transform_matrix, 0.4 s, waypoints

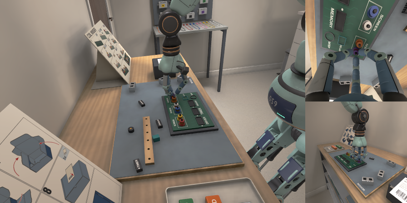R 477 -52 59, 0 0 -100, 99 -16 0, 16, tips 0 -17 146, 14 8 146, -14 8 146. Base. Camera 567 591 417, -1 -85 -52, -99 7 -9
matrix: 0.161 0.987 0.003 0.477 0.987 -0.161 0.002 -0.052 0.002 0.002 -1.000 0.059; gripper: 0.016; thumb: 0.000 -0.017 0.146; index: 0.014 0.008 0.146; middle: -0.014 0.008 0.146
base: 0.000 0.000 0.000

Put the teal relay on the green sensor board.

matrix: 0.161 0.987 0.003 0.477 0.987 -0.161 0.002 -0.052 0.002 0.002 -1.000 0.069; gripper: 0.049; thumb: 0.000 -0.033 0.146; index: 0.028 0.016 0.146; middle: -0.028 0.016 0.146
